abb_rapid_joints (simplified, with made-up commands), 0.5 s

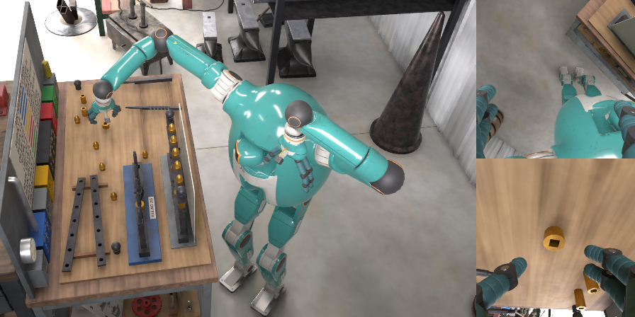R joints -45 99 35 95 -100 81 -149, 247 -680 922, -18 -34 -92, 89 -46 0, 64, tips 0 -41 145, 12 40 146, -12 40 147. L joints 133 80 -66 112 -42 113 -15, 276 208 1275, 0 0 -100, 0 -100 0, 126, tips 0 75 145, 12 -74 147, -12 -74 147. Torso joints 473. Base. Camera 1212 689 2446, -55 -39 -73, -63 78 6
T_ROB_R: MoveAbsJ [-44.9,99.0,35.0,95.5,-99.7,80.6,-149.3], v10, fine, tool0;
T_ROB_R: g_MoveTo 63.6;
T_ROB_R: Set_thumb [0.0,-41.0,145.3];
T_ROB_R: Set_index [11.5,39.7,146.3];
T_ROB_R: Set_middle [-11.5,39.7,146.5];
T_ROB_L: MoveAbsJ [133.0,80.2,-65.8,112.4,-41.7,112.9,-15.3], v10, fine, tool0;
T_ROB_L: g_MoveTo 126.1;
T_ROB_L: Set_thumb [0.0,75.1,145.4];
T_ROB_L: Set_index [11.5,-74.0,146.6];
T_ROB_L: Set_middle [-11.5,-74.0,146.6];
Set_torso [472.6];
Set_base [0.0,0.0,0.0];

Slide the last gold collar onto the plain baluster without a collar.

T_ROB_R: MoveAbsJ [-45.6,100.4,32.2,95.6,-99.3,77.1,-148.3], v30, fine, tool0;
T_ROB_R: g_MoveTo 53.2;
T_ROB_R: Set_thumb [0.0,-33.0,145.3];
T_ROB_R: Set_index [11.5,31.7,146.3];
T_ROB_R: Set_middle [-11.5,31.7,146.5];
T_ROB_L: MoveAbsJ [133.1,80.2,-65.7,112.3,-41.7,113.0,-15.2], v10, fine, tool0;
Set_base [-0.1,-0.2,0.0];
